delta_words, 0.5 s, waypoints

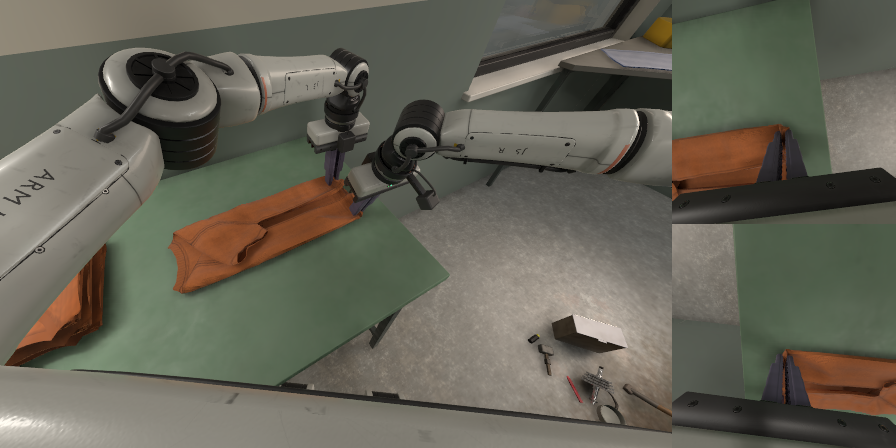R 51 414 372, -24 93 28, -87 -7 -49, 6. L -11 416 480, -12 99 8, 87 6 49, 7. Base. Head 5 52. Camera 1232, 0 79 62, 100 0 0

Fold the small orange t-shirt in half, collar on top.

R left 2 down 2 near 3 tipnear 1 open 1 L left 2 down 1 near 1 tipaway 0 close 1 B500500500 E499500
